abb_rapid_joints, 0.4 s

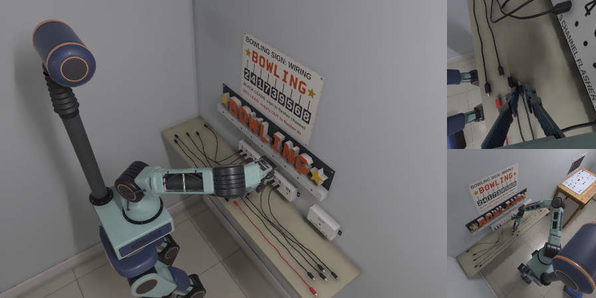R joints 59 64 56 106 -44 45 -75, 483 -44 24, -1 36 -93, 100 1 0, 18. Torso joints 374. Base. Camera -145 -784 1205, 41 60 -68, 83 -56 1
MoveAbsJ [58.8,64.3,55.9,106.1,-43.8,44.5,-75.4], vmax, fine, tool0;
g_MoveTo 18.1;
Set_torso [374.2];
Set_base [0.0,0.0,0.0];

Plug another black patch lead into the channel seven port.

MoveAbsJ [58.9,64.4,55.9,105.9,-43.8,44.7,-75.6], vmax, fine, tool0;
g_MoveTo 0.0;
